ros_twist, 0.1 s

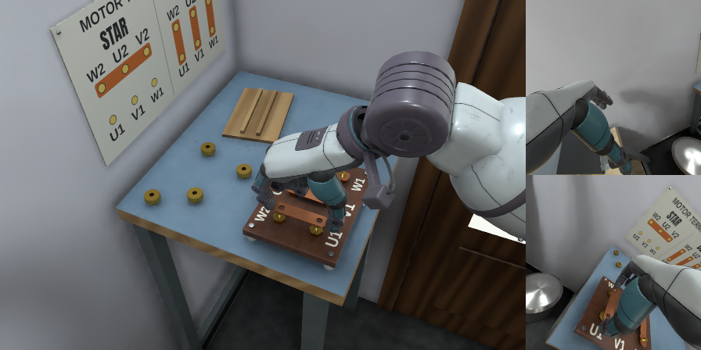R 670 -286 67, 1 -8 -100, 100 1 1, 53, tips 21 6 153, 22 105 154, 9 54 86. L 825 151 330, 0 0 -100, -100 0 0, 119, tips 21 13 152, 30 -130 154, 6 -130 154. Base. Camera 518 105 570, 33 -62 -71, -90 -43 -4

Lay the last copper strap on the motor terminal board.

right_twist: {linear: {x: 0.000, y: 0.000, z: 0.000}, angular: {x: 0.00, y: 0.00, z: 0.00}}
right_gripper: {position: 0.039}
right_thumb: {thumb_x: 0.000, thumb_y: 0.000, thumb_z: 0.000}
right_index: {index_x: 0.000, index_y: 0.000, index_z: 0.000}
right_middle: {middle_x: 0.000, middle_y: 0.000, middle_z: 0.000}
left_twist: {linear: {x: 0.000, y: 0.000, z: 0.000}, angular: {x: 0.00, y: 0.00, z: 0.00}}
left_gripper: {position: 0.119}
left_thumb: {thumb_x: 0.000, thumb_y: 0.000, thumb_z: 0.000}
left_index: {index_x: 0.000, index_y: 0.000, index_z: 0.000}
left_middle: {middle_x: 0.000, middle_y: 0.000, middle_z: 0.000}
cmd_vel: {linear: {x: 0.000, y: 0.000}, angular: {z: 0.00}}
